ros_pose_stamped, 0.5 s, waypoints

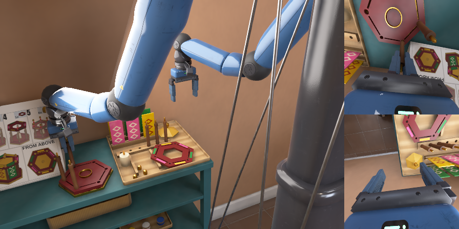R 554 -23 1004, 0 0 -100, 0 100 0, 94. L 533 471 913, 17 -1 -99, 5 100 0, 14. Base. Camera -410 458 1450, 82 -36 -44, -42 -91 -5
right_pose: {position: {x: 0.5538, y: -0.0234, z: 1.0041}, orientation: {x: 0.000, y: -1.000, z: 0.000, w: 0.000}}
right_gripper: {position: 0.0940}
left_pose: {position: {x: 0.5332, y: 0.4713, z: 0.9132}, orientation: {x: 0.027, y: 0.996, z: -0.003, w: 0.085}}
left_gripper: {position: 0.0137}
base: {forward: 0.0000, left: 0.0000, turn_left: 0.000}

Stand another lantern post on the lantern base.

right_pose: {position: {x: 0.5537, y: -0.0234, z: 1.0041}, orientation: {x: 0.000, y: -1.000, z: 0.000, w: 0.000}}
left_pose: {position: {x: 0.5327, y: 0.4713, z: 0.9003}, orientation: {x: 0.027, y: 0.996, z: -0.003, w: 0.085}}
left_gripper: {position: 0.0000}
base: {forward: 0.0000, left: 0.0001, turn_left: 0.000}
